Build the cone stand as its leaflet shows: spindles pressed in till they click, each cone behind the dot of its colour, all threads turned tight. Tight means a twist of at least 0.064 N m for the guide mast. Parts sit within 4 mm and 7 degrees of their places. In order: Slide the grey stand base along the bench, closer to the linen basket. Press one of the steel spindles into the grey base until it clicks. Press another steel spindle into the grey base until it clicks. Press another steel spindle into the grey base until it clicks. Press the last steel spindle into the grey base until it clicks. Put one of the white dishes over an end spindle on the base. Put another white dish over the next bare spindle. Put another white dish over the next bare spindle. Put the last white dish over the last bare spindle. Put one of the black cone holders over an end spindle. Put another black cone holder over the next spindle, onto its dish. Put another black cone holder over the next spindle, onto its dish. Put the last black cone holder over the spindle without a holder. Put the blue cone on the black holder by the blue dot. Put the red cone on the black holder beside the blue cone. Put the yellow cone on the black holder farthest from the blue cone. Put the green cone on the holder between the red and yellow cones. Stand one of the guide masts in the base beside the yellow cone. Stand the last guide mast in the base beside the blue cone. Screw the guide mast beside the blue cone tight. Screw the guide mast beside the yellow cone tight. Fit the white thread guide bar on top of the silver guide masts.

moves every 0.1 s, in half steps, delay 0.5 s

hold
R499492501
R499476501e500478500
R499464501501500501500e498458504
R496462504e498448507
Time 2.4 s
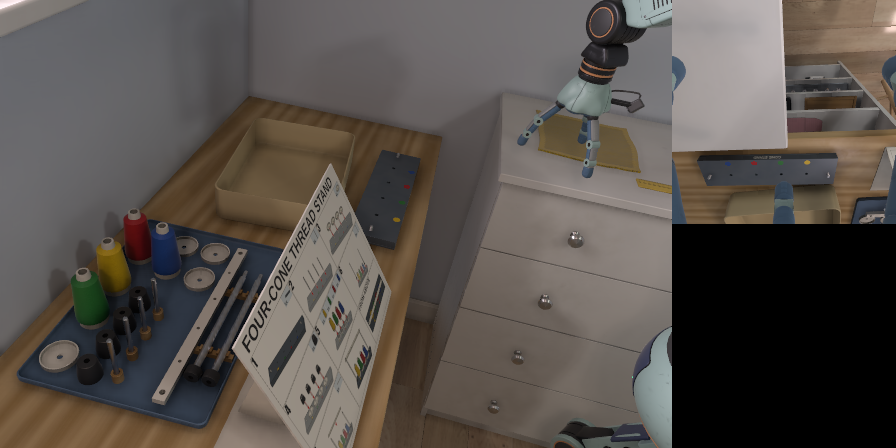C538 R626624489500600500428500431142t500418647i571541647m429541647e656515422

R499478501e497462508
R504494496499500499500e498482507
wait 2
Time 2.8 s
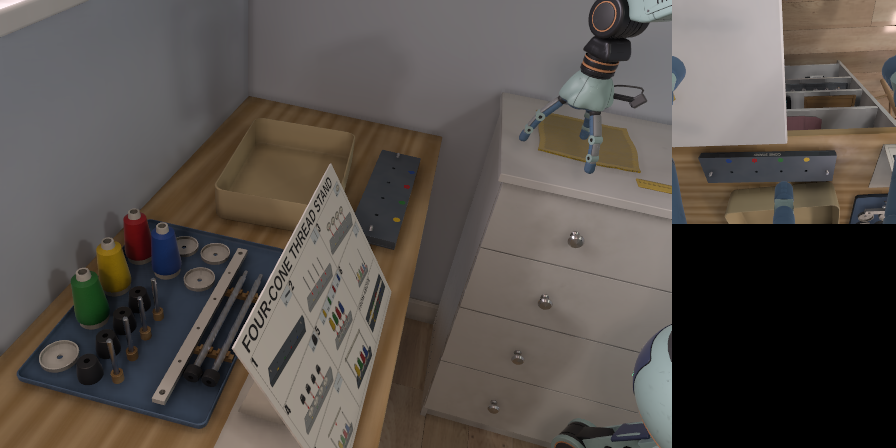C538 R626619489500600500428500431142t500418647i571541647m429541647e656514421

hold
hold
R497486503500508500500t500504500i496498500m504498500
R500470503500518500500t500509501i495497501m505497501
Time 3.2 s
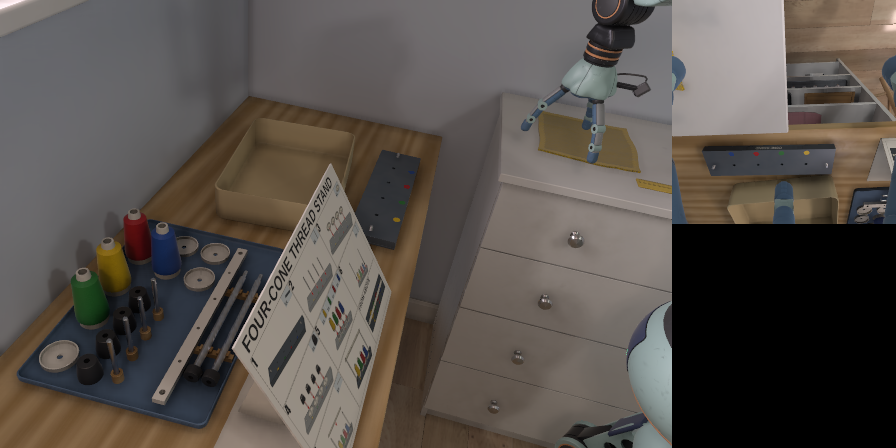C538 R626616489500600499428500431142t500418647i571541647m429541647e656505423

R501458504500532500500t500510503i487492504m513492504
R501452507499544499500t500502499i497499499m503499499
R501452513499546499500t500500499i499499499m501499499
R502460517500542500500t500499498i502501497m498501497
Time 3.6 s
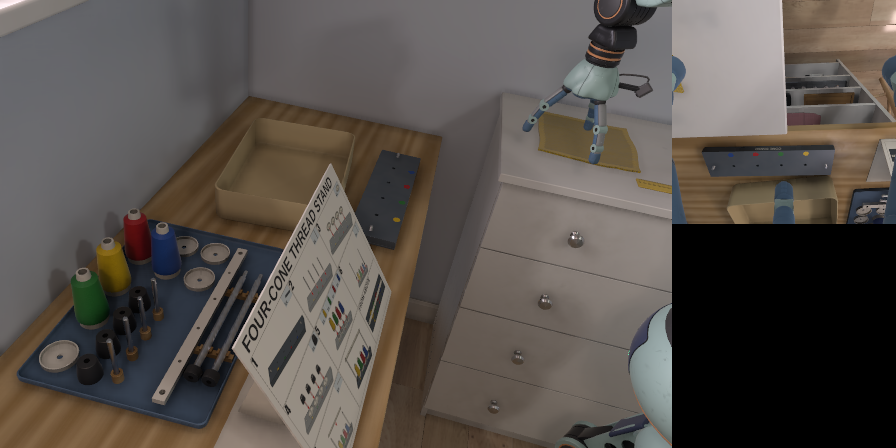C538 R626615489500600500427500432142t500418647i571541647m429541647e656506423

R502468520500532500500t500502500i499499499m501499499
R502476517500522500500t500504500i499499500m501499500
R501488510t500517502i479488503m521488503
R500496503500502500500t500502500i498499500m502499500
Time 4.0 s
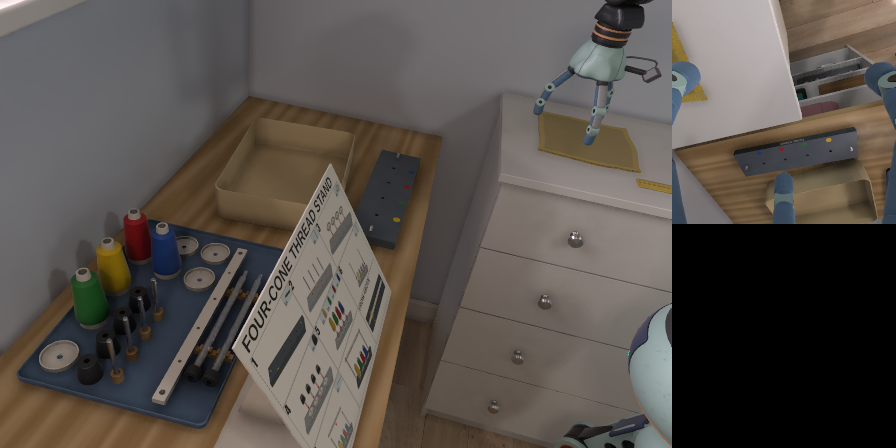C538 R626606490501600499412500453128t500426648i562536648m438536648e657504420

Rt500511501i483491501m517491501
Rt500493499i509506498m491506498
hold
Rt500492498i511506498m489506498 B501502503
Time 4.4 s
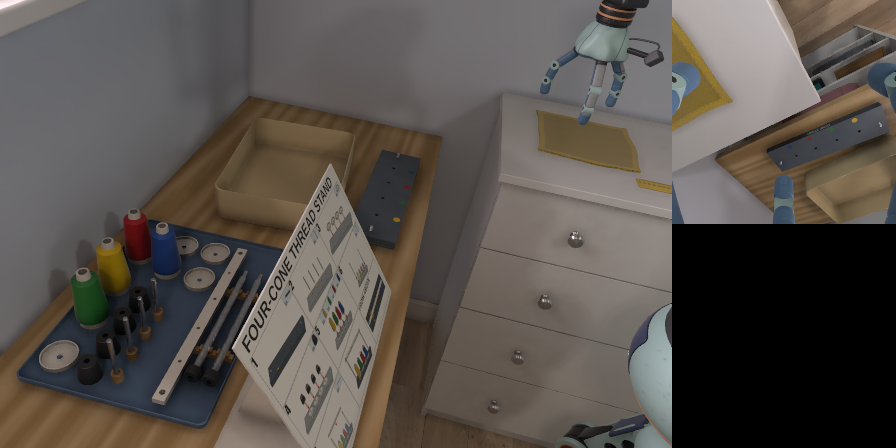C538 R627600494501600500404500473126t500429647i562535647m438535647e658504420

B504506507
R497500500 B507511513
B509516518
B511520523
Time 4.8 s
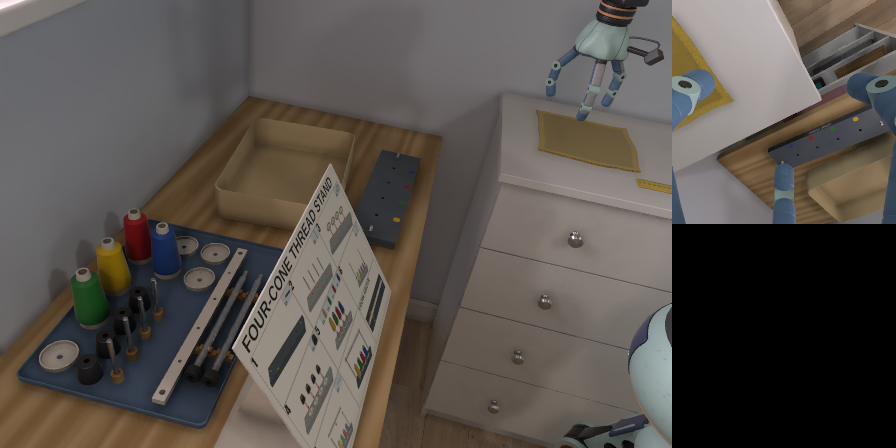C538 R627599494501600499404500474109t500435648i553531648m447531648e658504420

B513524528
B515527532
B517530535
B518532538
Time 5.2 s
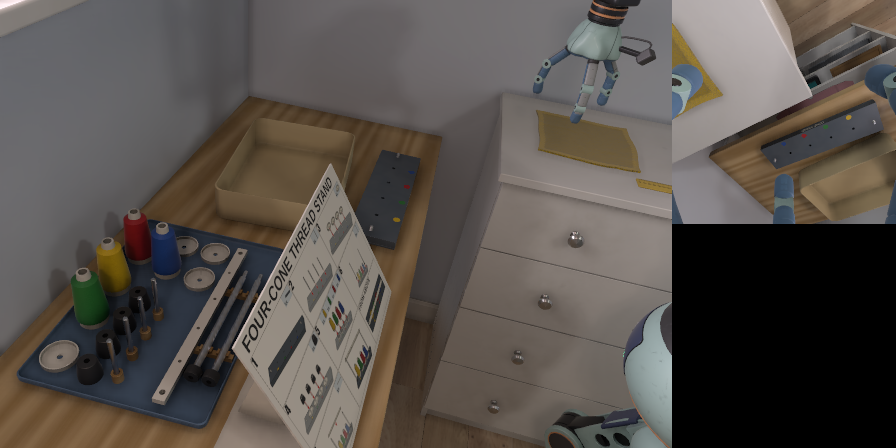C538 R621599492500600499404500471124t500430646i561535647m439535647e654504419

B519535541
B520537543
B520537544
B520538545
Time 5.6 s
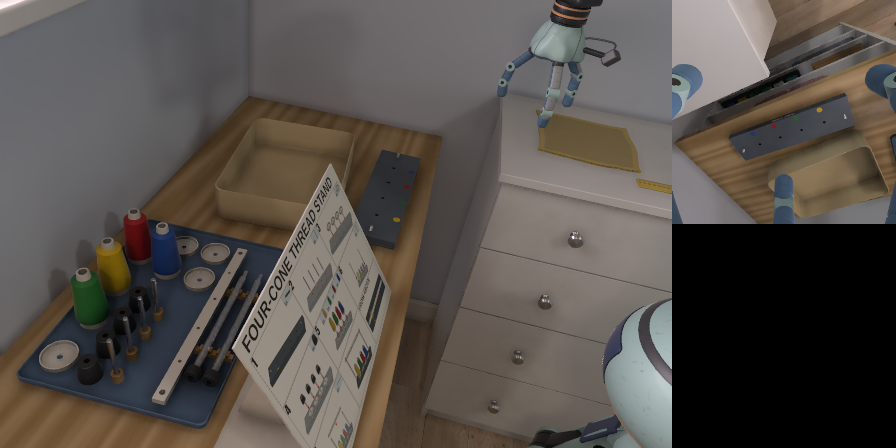C538 R600599484501600500407500462125t500429646i561535647m439535647e641504415

B521538544
B521538544
B520536543
B519535541
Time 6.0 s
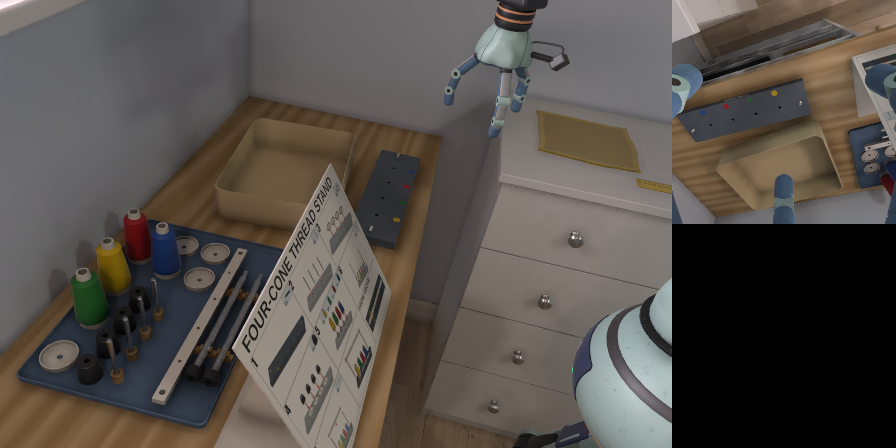C538 R573599470501600500413501451125t500429646i561535647m439535647e623504407

B518533538
B516530535
B514526531
B513523527
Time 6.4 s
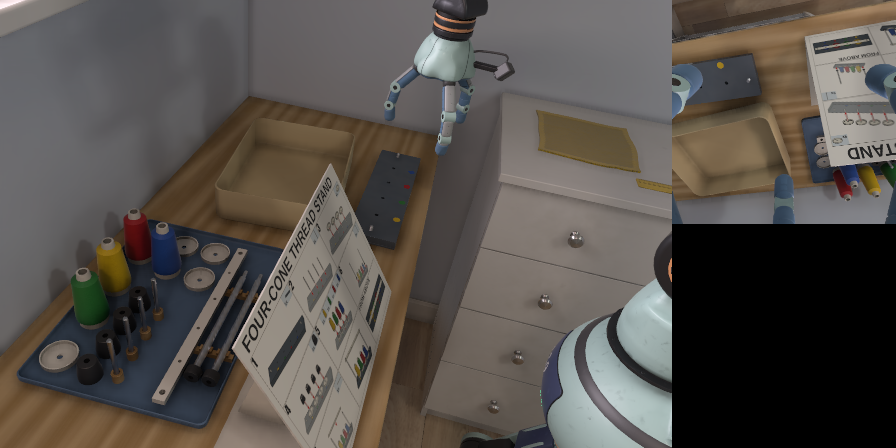C538 R545599451501600500420501440125t500429646i561535647m439535647e604504395

B511519522
B509515518
B506510513
R502500502 B504506507
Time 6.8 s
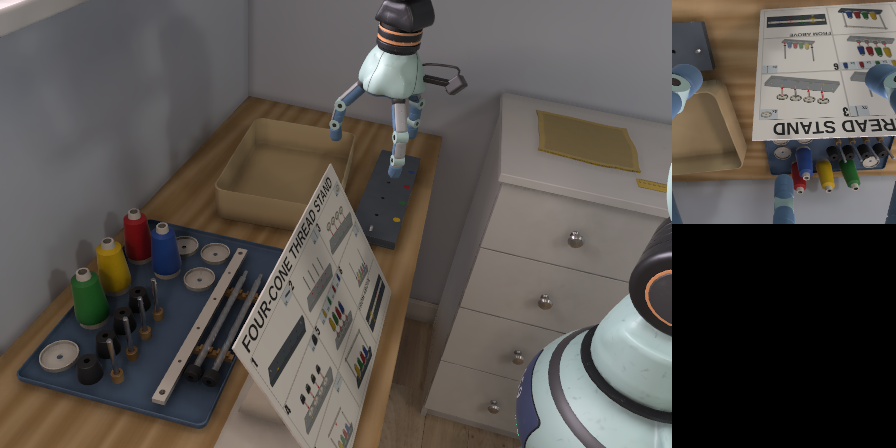C538 R525599431501600500428501431125t500429646i561535647m439535647e588504382

B503503503
B511505501
B525511500
B538517500
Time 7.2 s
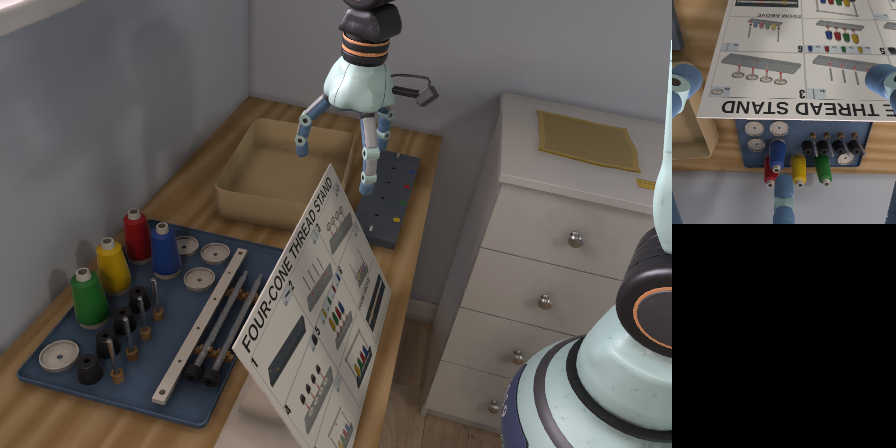C538 R514599420501600500432501426125t500429646i561535647m439535647e580504374

B545521501
B545521501
B538517501
B525511501
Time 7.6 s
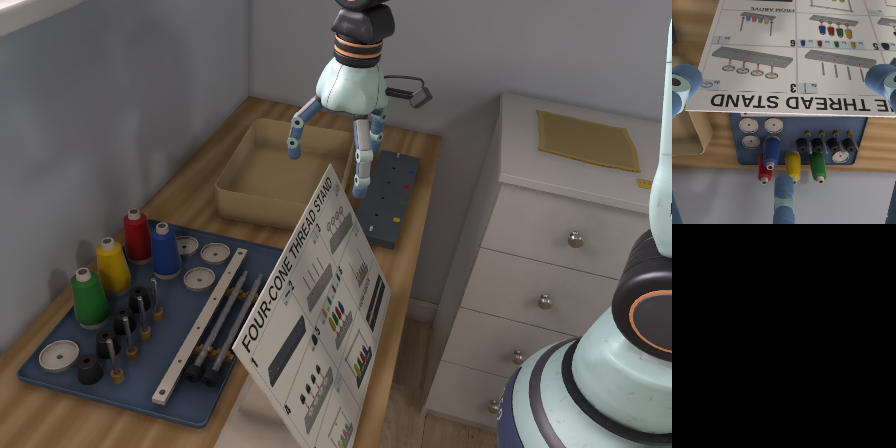C538 R511599418500600500433500426125t500429646i561535647m439535647e577505372

hold
hold
R511498504t500502500i499499500m501499500 B500500500
R499506514500504500500t500516500i489494500m511494500
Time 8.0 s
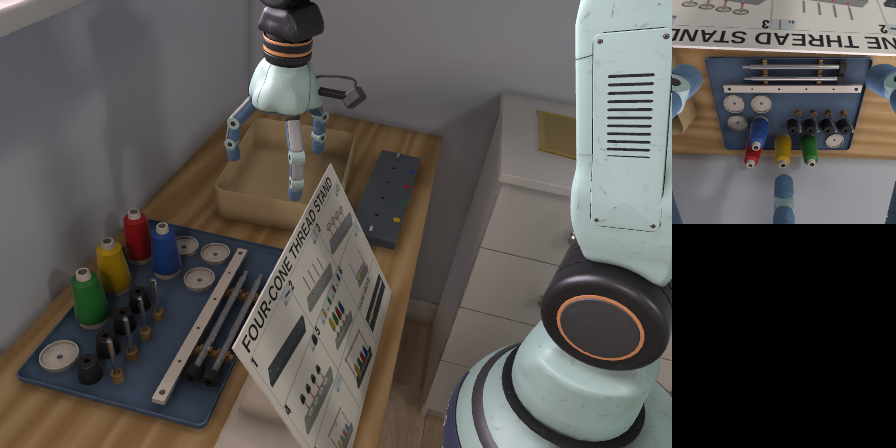C538 R488600414501600500433501426125t500429646i561535647m439535647e557504369

R487516529500508500500t500515500
R491524552500514500500t500510500i490494500m510494500
R498528569500518502500t500503500i490494500m510494500
R496534580500522502500t500501500i490494500m510494500
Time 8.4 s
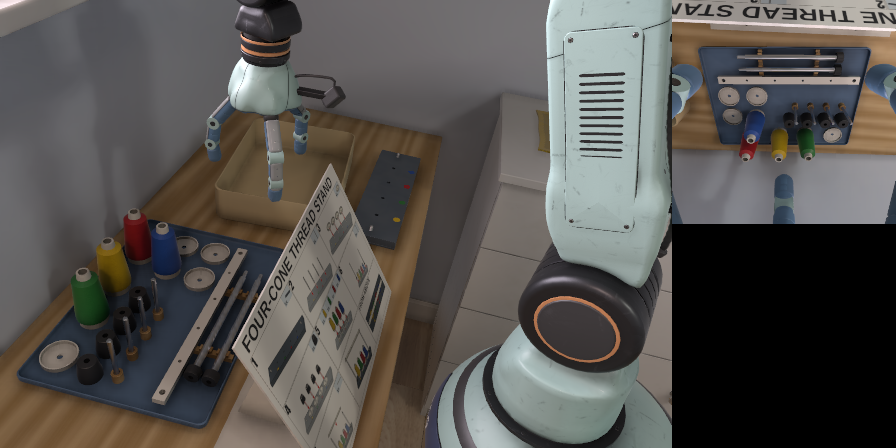C538 R485599413501600500433500425125t500429646i561535647m439535647e550505367

R495540584500524502500t500503500i490494500m510494500
R499542586500524502500t500506500i490494500m510494500
R507542586500526502500t500509500i490494500m510494500
R513544585500528502500t500509500i490494500m510494500
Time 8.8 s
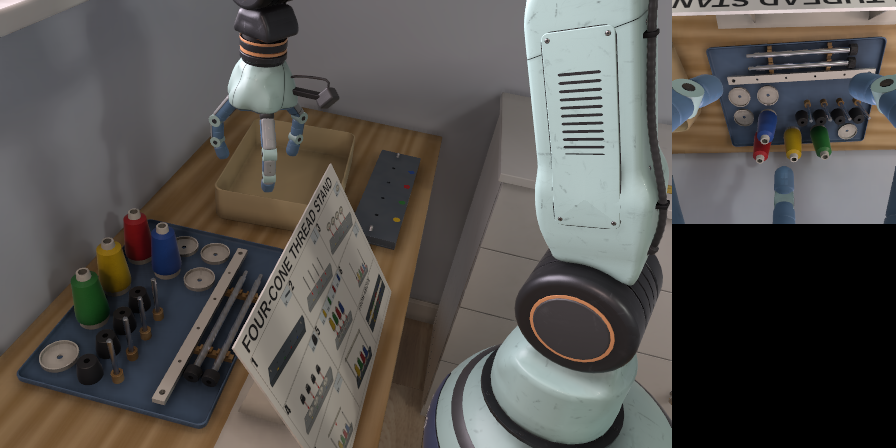C538 R483603421501600500428500431099t500444646i550529647m450529647e546506371

R519546582500528502500t500512500i490494500m510494500
R524546577500528502500t500512500i489494500m511494500
R530548576500528502500t500512500i489494500m511494500
R539548572500530502500t500512500i489494500m511494500
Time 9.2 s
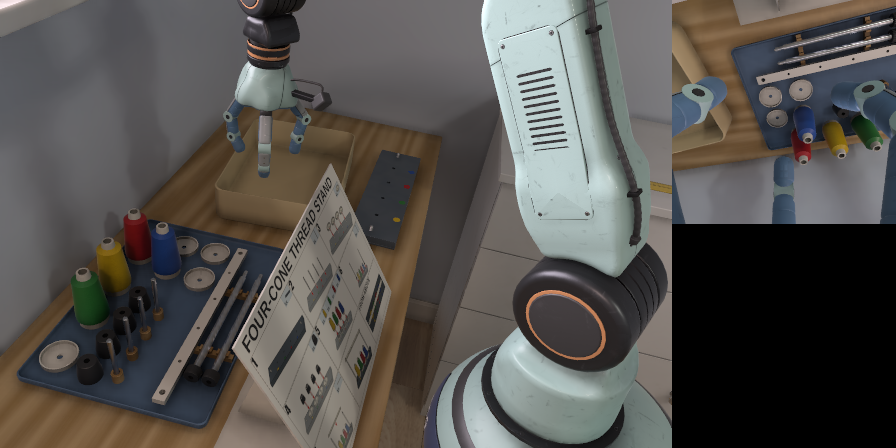C538 R482612440499600499416499445078t500448646i539522647m461522647e539512383

R544548567500530502500t500512500i489494500m511494500
R550548562500530502500t500512500i495497500m505497500
R557548557500530502500t500512500i495497500m505497500
R564548552500530502500t500503499i495497498m505497498
